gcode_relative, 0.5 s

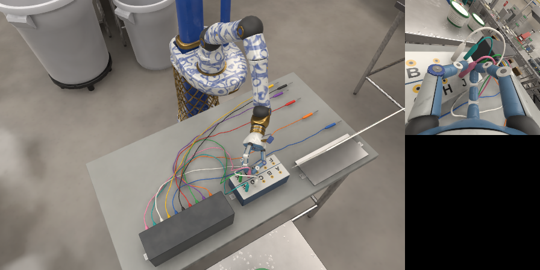R 692 -189 997, 68 -68 -27, -68 -72 11, 11, tips 0 -18 145, 9 9 144, -7 8 144. Base. Camera 1080 -560 2007, -51 24 -83, 47 88 -4

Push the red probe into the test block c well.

G91 G1 X-0.4 Y0.3 Z2.4 A0.0 B0.0 C0.0 S17.2
M100 (thumb) 0.0 -1.4 0.5
M100 (index) 1.3 0.5 0.4
M100 (middle) -0.9 0.2 0.2
